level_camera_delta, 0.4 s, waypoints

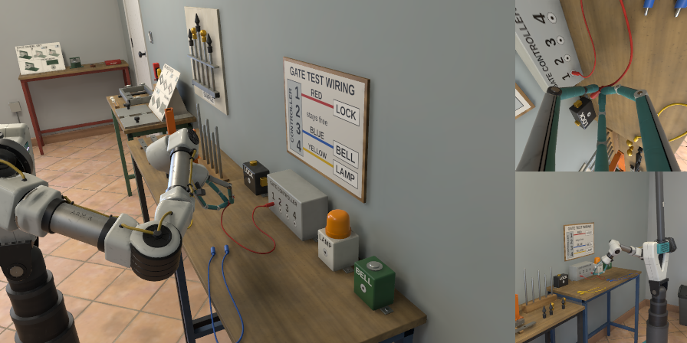R -136 633 1243, 49 76 42, -87 38 32, 4, tips 0 -12 198, 3 5 197, -5 5 197. Base. Camera 720, -3 39 92, 100 7 0

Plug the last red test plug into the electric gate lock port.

R480510613529530541546t500533485i465477477m536475476 B500500500
